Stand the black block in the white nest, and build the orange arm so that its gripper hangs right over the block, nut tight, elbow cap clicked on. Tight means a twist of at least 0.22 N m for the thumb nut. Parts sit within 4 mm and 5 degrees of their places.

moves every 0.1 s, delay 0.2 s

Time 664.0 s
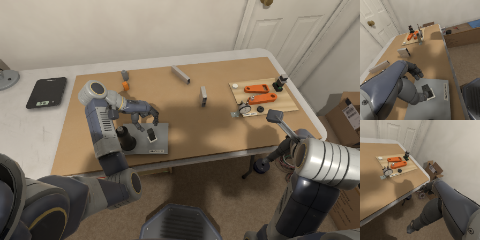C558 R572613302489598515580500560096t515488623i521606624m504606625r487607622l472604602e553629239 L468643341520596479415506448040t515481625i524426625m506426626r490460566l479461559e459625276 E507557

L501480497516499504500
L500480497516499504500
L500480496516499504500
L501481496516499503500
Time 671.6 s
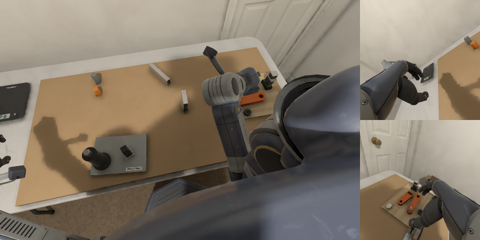C564 R551615348505589545592479532075t515502625i524593625m506592625r490540566l479539560e547627262 L366618287464588532545546424040t515481625i524426625m506426626r490460566l479461559e452627222 E473563

R519506509502517505500t501520499i499491500m500490499r500500497l500500497 L471497488504482499500
R520506509502517506500t500501500i500501500m500499500r500500499l501500500 L471496488504482499500
R520507509502516506500t500508499i500494499m500494499l501500500 L472497488505483499500
R519508509502516505500t499495500i501501500m500499501r500500502l500500502 L474497488505484499500
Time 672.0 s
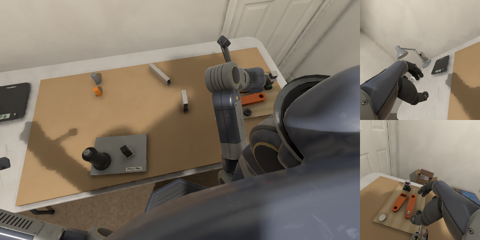C564 R560618353510588546599486506054t516516625i523585626m506584625r490540564l479539558e541628269 L353617282459587528565549442040t515481625i524426625m506426626r490460566l479461559e450627228 E473563

R519509508502517505500i500496500m500497500l500500501 L480497490503487499500
R519509508502517506500t500499500i500499500 L486498493502491499500
R518510508502516506500t500502500i500499500m500499500 L492499496501495500500
R518511508503516506500t501512499i500495500m500495499r500500498l500500499
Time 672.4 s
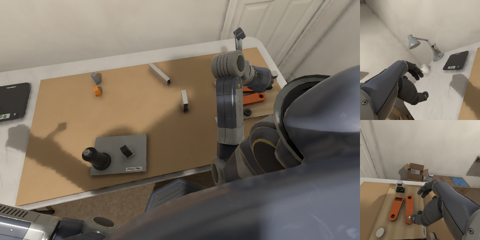C564 R568622357514588545598495481056t515512625i524584626m506582625r490540566l479539559e536627277 L343617278456586524575551458040t515481625i524426625m506426626r490460566l479461559e447627233 E473563

R518512508503517506500t500504500i500497500m500497500r500500499l501500500 L500499499500499500500
R517512507502517506500t501512498i500492499m500492499r500500498l500500498
R516513507500516507500t499494500i500500499m500502501r500500501l500500501
R515514507499515508500i500501500
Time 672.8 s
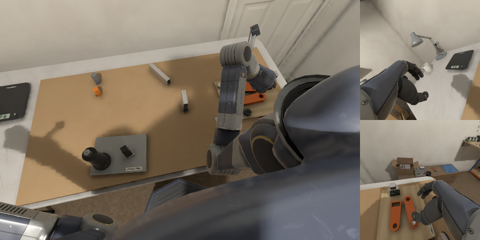C564 R575627360517588545591503459045t515519624i524580626m506579625r490540565l479539559e533626283 L342616277455586524576551460040t515481625i524426625m506426626r490460566l479461559e447627234 E473563

R514514507498515508500
R513514506497515508500t500496500m500501500
R512515505496515508500
R511516505495515509500
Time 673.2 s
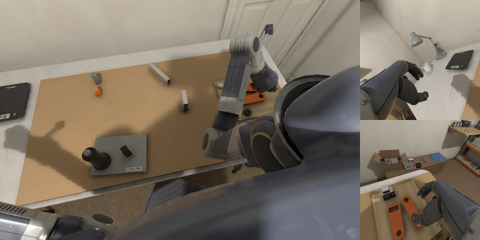C564 R581633363516591539578512439051t515514624i524580625m506581626r490540566l478539560e531623294 L342616277455586524576551460040t515481625i524426625m506426626r490460566l479461559e447627234 E473563

R509516505494514509500
R508515504493514508500
R508515504492514507500
R507516504492514507500
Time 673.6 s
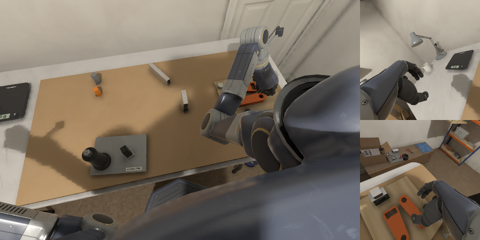C564 R586641365511595528561515422052t515513624i524580625m506580626r490540566l478539560e530617306 L342616277455586524576551460040t515481625i524426625m506426626r490460566l479461559e447627234 E473563

R505517503492514507500
R505517502492514506500
R504516502492512505500
R503517501492510504500
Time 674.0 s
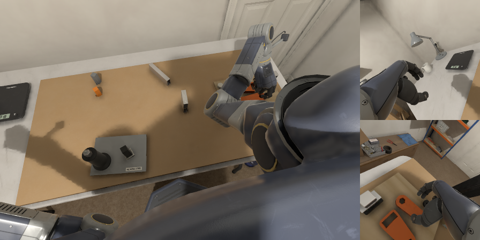C564 R588648367506599513541510409052t515513624i524580625m506580626r490540566l478539560e533610318 L342616277455586524576551460040t515481625i524426625m506426626r490460566l479461559e447627234 E473563

R502516501493507503500
R501513500496503503500
R500508499498501502500
hold
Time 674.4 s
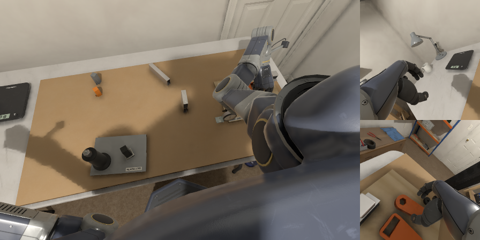C564 R589656367501600501528501404052t515513624i524580625m506580626r490540566l478539560e540602326 L342616277455586524576551460040t515481625i524426625m506426626r490460566l479461559e447627234 E473563

hold
R500499499
hold
hold
R500499498
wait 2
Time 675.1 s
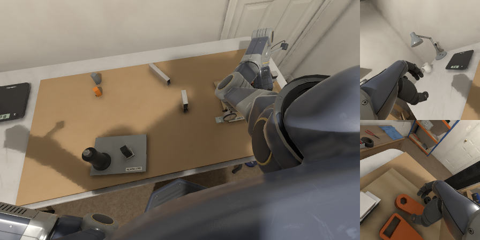C564 R589657367500600500527500404052t515513624i524580625m506580626r490540566l478539560e541601327 L342616277455586524576551460040t515481625i524426625m506426626r490460566l479461559e447627234 E473563

R500500499
R500507499
R501514499t500498500i500502500m500502500
R501516499
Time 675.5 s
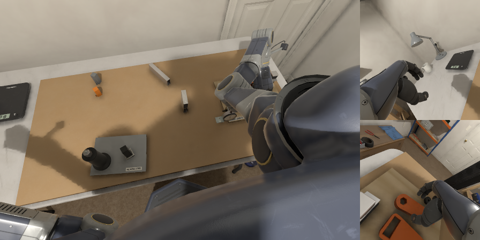C564 R589658367500600500527500404052t515513624i524580625m506580626r490540566l478539560e541602327 L342616277455586524576551460040t515481625i524426625m506426626r490460566l479461559e447627234 E473563

R500515499t500497500i500503500m500503500
R500513499
R500510499
hold
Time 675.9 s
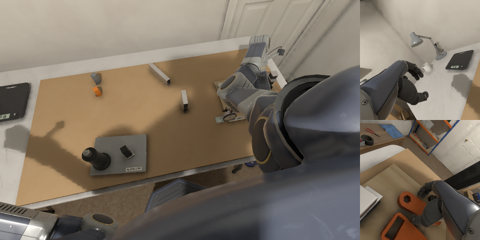C564 R589665367500600500527500404057t515511624i524583625m506583626r490540566l478539560e543602327 L342616277455586524576551460040t515481625i524426625m506426626r490460566l479461559e447627234 E473563

hold
Rt500505500i500496500m500496500
Rt500506500i500495500m500495500
Ri500495500m500495500
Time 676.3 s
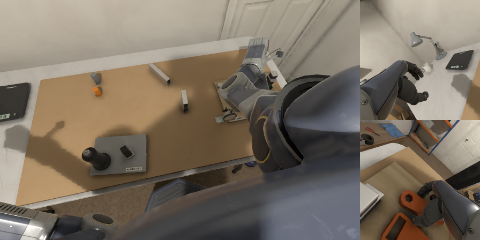C564 R589667367500600500527500404058t515510624i524583625m506583626r490540566l478539560e544601327 L342616277455586524576551460040t515481625i524426625m506426626r490460566l479461559e447627234 E473563

R500500498t500504500i500495500m500494500
Rt500504500i500495500m500495500
Ri500495500m500494500
Rt500504500i500495500m500494500
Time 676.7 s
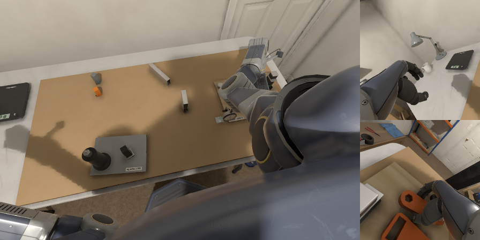C564 R589667367500600500527500404045t515516624i524577625m506577626r490540566l478539560e544602327 L342616277455586524576551460040t515481625i524426625m506426626r490460566l479461559e447627234 E473563

Rt500499500i500499500m500494500
Rt501507499i500497499m500497498r500500499l501500499
Rt501516497i499494498m500494497r500500497l501500497
Rt502524495i499490498m500492497
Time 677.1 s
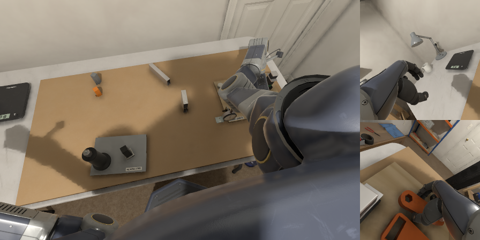C564 R589667367500600500527500404041t515516624i524573626m506572626r490540566l478539560e544602327 L342616277455586524576551460040t515481625i524426625m506426626r490460566l479461559e447627234 E473563

Rr500500497
Ri499489498m499490497r500500497l501500497
Rm499489497
Rr500500497
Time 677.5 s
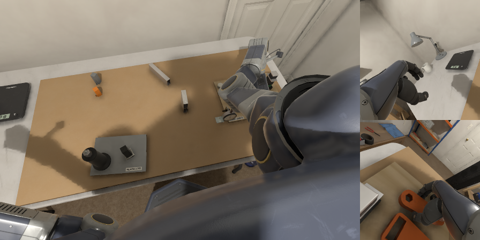C564 R589667367500600500527500404038t515519624i524573625m507573625r490540562l479539556e544602327 L342616277455586524576551460040t515481625i524426625m506426626r490460566l479461559e447627234 E473563

R500497499r500500497l500500498
R500490499
R499482499
R498476499504496498500r500501498l500501498
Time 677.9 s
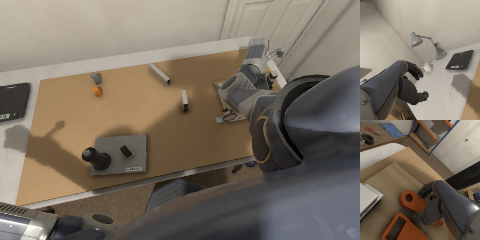C564 R589666367500600500527500404038t515519624i524573625m506572625r490540559l479539554e544602327 L342616277455586524576551460040t515481625i524426625m506426626r490460566l479461559e447627234 E473563

R497472499508492496500
R494473500510489494500
R492475501510488493500t501522495r499501499l500501499
R490477502510488493500
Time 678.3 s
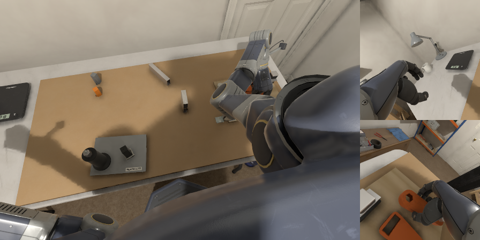C564 R588656367503600508535507407038t515519624i524573625m506572625r490540557l479540552e538606323 L342616277455586523576551460040t515481625i524426625m506426626r490460566l479461559e447627233 E473563

R489478504511488493500e483513479
R487480505511487492500r500502499l500501500
R485480505510487492500
R483479507510487493500
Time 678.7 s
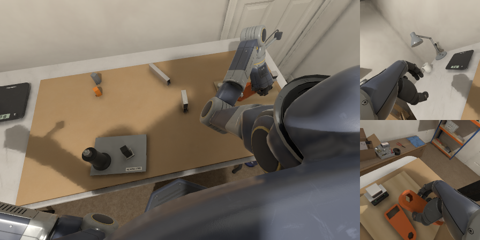C564 R583645370512595528556517419038t515519624i524573625m506572625r490542556l478541551e529614311 L342616277455586523576551460040t515481625i524426625m506426626r490460566l479461559e447627234 E473563

R481479508509486493500
R478480510507485493500
R476480511505484493500
R474480512503484494500
